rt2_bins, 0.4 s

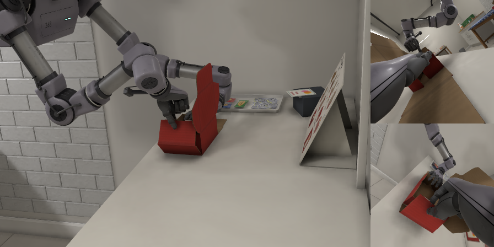R 492 -120 111, 15 9 -98, 6 99 10, 0, tips 15 40 125, 21 53 126, 5 45 62, -12 43 55, -28 40 51. L 504 104 -7, -4 -59 -81, 16 79 -59, 28, tips 52 -104 74, 30 -142 98, 5 -153 102, -20 -144 97, -44 -120 87. Base. Camera 931 -1390 588, -29 90 -34, 96 28 -8

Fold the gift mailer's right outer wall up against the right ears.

0 128 128 128 128 128 128 255 126 116 132 129 138 132 128 128 128 128 128 128 128 128 128 128 128 128 128 128 128 186 127 127 128 128 128 127 128 128 128 128 128 128 128 128 127 128 128 128
